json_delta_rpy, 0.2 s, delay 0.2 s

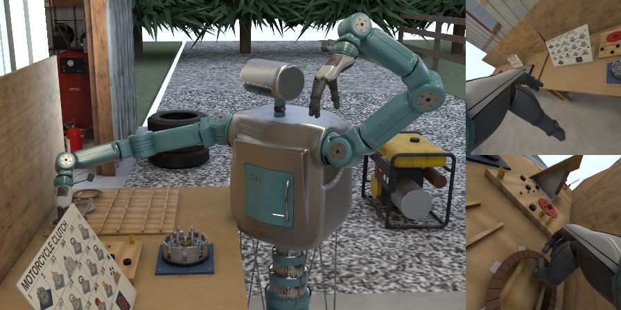R 577 -508 28, 6 5 -100, 72 69 7, 7, tips 18 31 107, 18 62 108, 7 44 68. L 326 306 496, 0 0 -100, -100 0 0, 96, tips 15 12 123, 21 -106 124, 4 -106 125. Base. Camera 1563 1000 776, -75 -60 -28, -63 78 0

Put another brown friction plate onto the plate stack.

{"right": {"position": {"x": -6.8, "y": 43.5, "z": 11.8}, "rotation": {"roll": -0.5, "pitch": 0.6, "yaw": -0.5}, "grip": 0.03}}
